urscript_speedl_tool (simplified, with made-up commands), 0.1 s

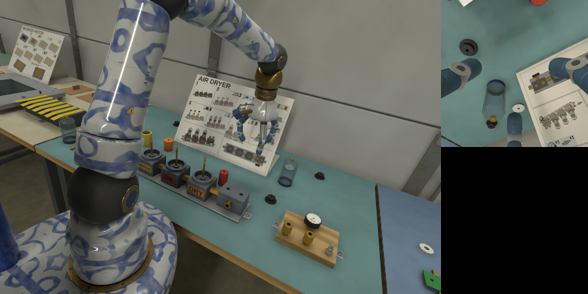R 157 336 665, 6 99 10, -4 -10 99, 76, tips 0 -45 147, 40 23 147, -40 23 147. Base. Camera 510, 6 48 87, 99 -13 0

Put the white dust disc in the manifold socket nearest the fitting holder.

speedl(in_tool([-0.183, 0.089, 0.018, -0.11, -0.11, -0.68]), a=5)
rq_move(117)
set_thumb([0.000, 0.000, 0.000])
set_index([0.000, 0.000, 0.000])
set_middle([0.000, 0.000, 0.000])
set_base([0.000, 0.000, 0.00])
